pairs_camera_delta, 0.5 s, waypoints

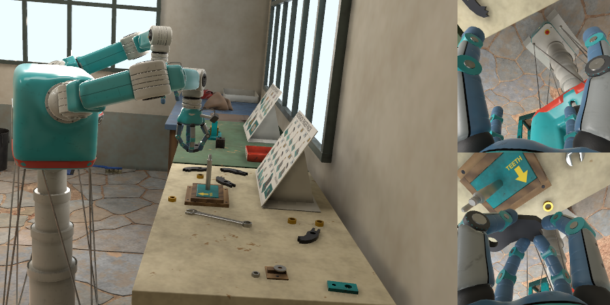R -123 -18 1621, -7 97 24, -97 -1 -23, 29, tips 0 -33 123, 21 0 123, 0 9 120, -16 0 125. L -251 -194 1810, -8 97 23, 38 25 -89, 126, tips 0 73 123, 73 0 123, 0 -73 123, -73 0 123. Base. Camera 549, 8 -97 -23

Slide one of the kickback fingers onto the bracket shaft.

R: position x=+44 y=+8 z=+0 rotation rx=+0.1 ry=+0.1 rz=-0.1 grip=-14 thumb thumb_x=+0 thumb_y=+23 thumb_z=-9 index index_x=-32 index_y=-4 index_z=-20 middle middle_x=+2 middle_y=-17 middle_z=-12 ring ring_x=+33 ring_y=-4 ring_z=-24 | L: position x=+0 y=+0 z=+0
